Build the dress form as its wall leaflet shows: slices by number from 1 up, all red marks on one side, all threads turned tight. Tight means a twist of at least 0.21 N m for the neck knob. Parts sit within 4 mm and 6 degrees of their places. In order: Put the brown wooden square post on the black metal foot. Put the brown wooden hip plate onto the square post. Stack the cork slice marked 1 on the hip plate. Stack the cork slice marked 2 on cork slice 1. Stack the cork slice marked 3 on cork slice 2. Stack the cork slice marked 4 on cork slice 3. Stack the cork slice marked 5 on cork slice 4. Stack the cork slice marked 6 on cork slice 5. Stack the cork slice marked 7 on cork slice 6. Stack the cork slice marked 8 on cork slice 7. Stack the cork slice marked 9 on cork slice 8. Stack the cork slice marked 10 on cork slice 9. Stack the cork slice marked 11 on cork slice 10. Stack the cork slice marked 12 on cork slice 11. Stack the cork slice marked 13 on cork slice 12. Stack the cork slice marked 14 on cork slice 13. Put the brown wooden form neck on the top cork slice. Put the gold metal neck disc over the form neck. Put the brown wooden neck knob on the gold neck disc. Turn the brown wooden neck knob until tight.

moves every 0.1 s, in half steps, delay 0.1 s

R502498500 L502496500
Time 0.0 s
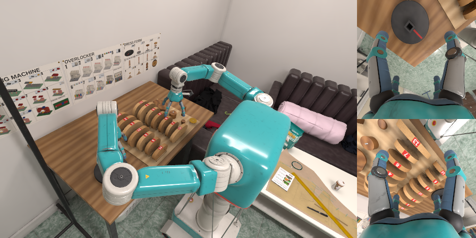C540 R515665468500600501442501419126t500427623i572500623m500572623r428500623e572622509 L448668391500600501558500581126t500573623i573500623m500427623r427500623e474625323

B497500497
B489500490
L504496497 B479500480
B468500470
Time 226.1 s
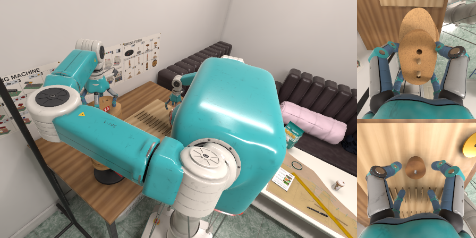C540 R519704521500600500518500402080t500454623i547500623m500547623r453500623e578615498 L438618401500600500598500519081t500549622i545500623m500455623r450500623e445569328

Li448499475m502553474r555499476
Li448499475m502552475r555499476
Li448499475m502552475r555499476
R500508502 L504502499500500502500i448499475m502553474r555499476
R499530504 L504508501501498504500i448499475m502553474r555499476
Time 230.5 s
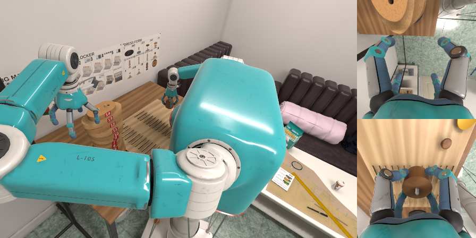C540 R509683506500600501518501402046t500471622i530500623m500531622r471500623e577607501 L431610364498600501598502520107t500560623i560500623m500440623r439500623e439567292

R458424437498500498500e467498506 L484530411
R460424436e458500506 L484534413
R460424436e452500505 L485532417
R457424435500498500500 L486528425
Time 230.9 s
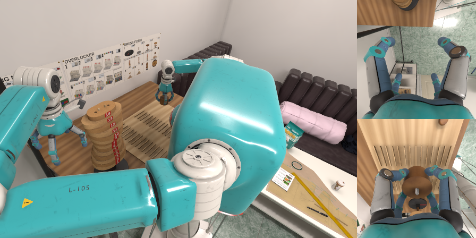C540 R499667492500600500518500402046t500471622i530500623m500531622r471500623e570606503 L426617345498600501598502520107t500560623i560500623m500440623r439500623e443570273

R457424435 L488526433
R460424436 L491518453
R460424436e423478504
R458424437e418450509 L502498498
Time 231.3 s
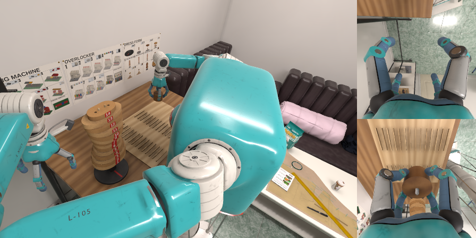C540 R491653480500600501519501402046t500471622i530500623m500531622r471500623e557606503 L424622331498600501598502520107t500560623i560500623m500440623r439500623e448572260

R458422437e416438505
R460422436e418436499
R459424434e417436491
R459424434500498498500e416438483
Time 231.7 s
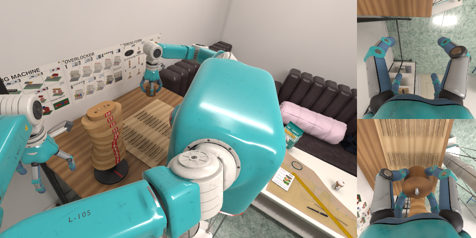C540 R480634464500600501519501402046t500471622i530500623m500531622r471500622e538594504 L423623330498600501598502520107t500560623i560500623m500440623r439500623e448572260

R460424436e421432478
R457426435e423436469
R454432429e424440461
R451438424e422446451 Le500496502
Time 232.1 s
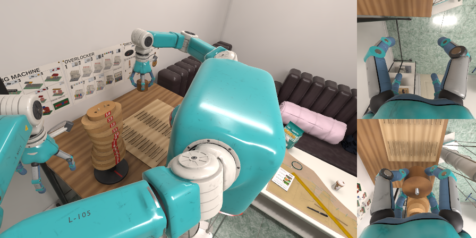C540 R471618449501600501519501402046t500471622i530500623m500531622r471500622e520579499 L423623330498600501598502520107t500560623i560500623m500440623r439500623e448572260

R449448420e424446443
R448458418e427460436
R444466417e430472430
R444482415e433486423
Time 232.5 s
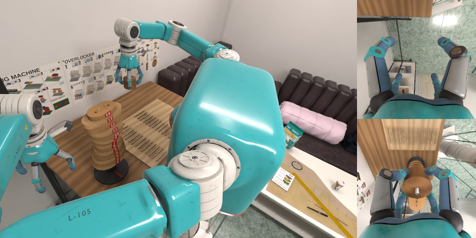C540 R459607432501600500519500402046t500471622i530500623m500531622r471500622e503568486 L423623330498600501598502520107t500560623i560500623m500440623r439500623e448571260

R443488413e438492418
R446494416
R454500425
R460502438
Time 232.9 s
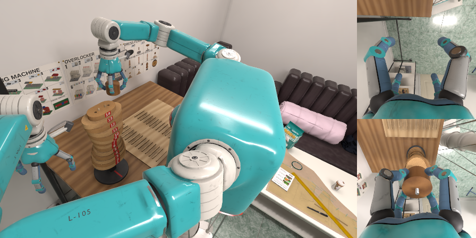C540 R446605413501600500519500402046t500471622i530500623m500531622r471500622e489566468 L423623330498600501598502520107t500560623i560500623m500440623r439500623e448571260

R469502451500498502500
R480498467
R493498485500500502500
hold
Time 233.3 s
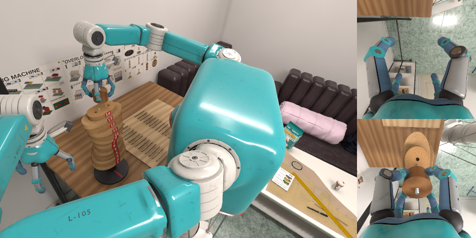C540 R439606402501600500520500402046t500471622i530500623m500531622r471500622e484565456 L423623330498600501598502520107t500560623i560500623m500440623r439500623e448571260

hold
R502496500
R504504499
R506516499500500502500
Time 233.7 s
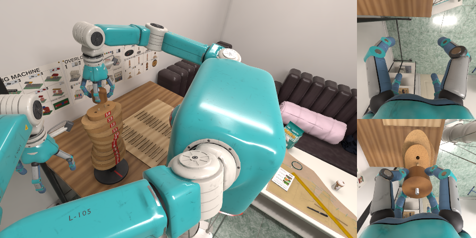C540 R438606402500600500520500402046t500471622i530500623m500531622r471500622e484565456 L423623330498600501598502520107t500560623i560500623m500440623r439500623e448571260

R506524501
R506526501
R504520499
R502514500
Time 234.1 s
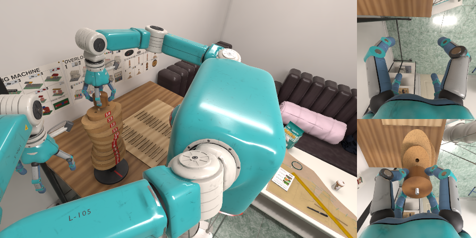C540 R439611402499600500520501402046t500471622i530500623m500531622r471500622e484568457 L423623330498600501598502520107t500560623i560500623m500440623r439500623e448571260

R502512500
R502510500
R502508500
R502506500
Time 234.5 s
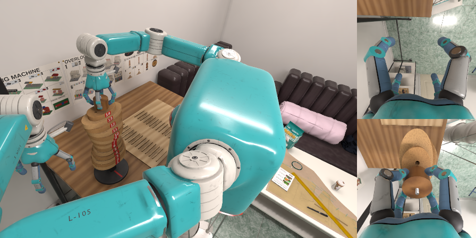C540 R439614402499600500520500402046t500471622i530500623m500531622r471500622e484570457 L423623330498600501598502520107t500560623i560500623m500440623r439500623e448571260

R502506500
R504506499
R504504499
hold
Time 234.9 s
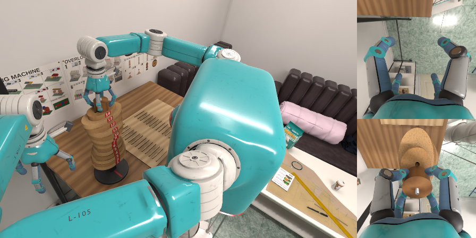C540 R439616402499600500520501402046t500471622i530500623m500531622r471500622e484572457 L423623330498600501598502520107t500560623i560500623m500440623r439500623e448571260

Rm501454466
Rm501454466
Rm501454466
R502502500t500519492i471500487m501472488r528500487
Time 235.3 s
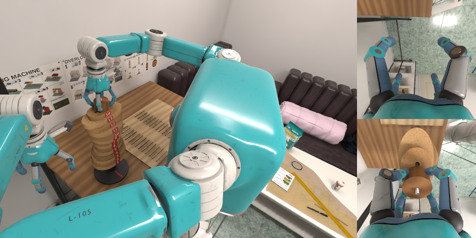C540 R439616402499600500520501402046t500471622i530500623m500531622r471500622e484572457 L423623330498600501598502520107t500560623i560500623m500440623r439500623e448571260

R502500500t500501500i499500500m500499500r501500500
R502498500t500499500i501500500m500501500r499500500
R502496500t500498500i502500500m500502500r498500500
R502494500t500497500i503500500m500503500r497500500
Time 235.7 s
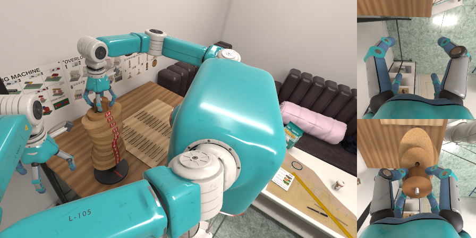C540 R439616402499600500520501402050t500469623i532500623m500533623r469500623e484572457 L423623330498600501598502520107t500560623i560500623m500440623r439500623e448571260

R502490500t500492500i507500500m500507500r492500500
R502478500t500491500i508500500m500508500r491500500
R502458500i506500500m500505500
R511446514
